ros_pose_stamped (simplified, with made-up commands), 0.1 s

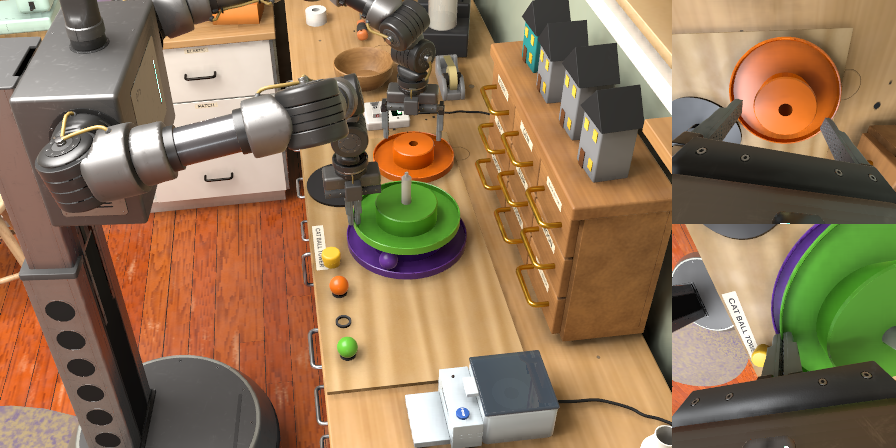R 514 -11 941, 1 0 -100, 100 9 1, 3. L 656 279 944, 0 0 -100, 99 -17 0, 110. Base. Camera 529 -1305 2020, -3 76 -65, 100 -1 -5
right_pose: {position: {x: 0.5144, y: -0.0108, z: 0.9414}, orientation: {x: 0.674, y: 0.738, z: 0.002, w: 0.006}}
right_gripper: {position: 0.0027}
left_pose: {position: {x: 0.6558, y: 0.2793, z: 0.9443}, orientation: {x: 0.765, y: 0.644, z: 0.000, w: 0.001}}
left_gripper: {position: 0.1100}
base: {forward: 0.0000, left: 0.0000, turn_left: 0.000}

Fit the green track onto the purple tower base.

right_pose: {position: {x: 0.5143, y: -0.0110, z: 0.9364}, orientation: {x: 0.674, y: 0.738, z: 0.002, w: 0.006}}
right_gripper: {position: 0.0197}
left_pose: {position: {x: 0.6554, y: 0.2793, z: 0.9443}, orientation: {x: 0.765, y: 0.644, z: -0.001, w: 0.001}}
base: {forward: -0.0001, left: 0.0000, turn_left: 0.000}
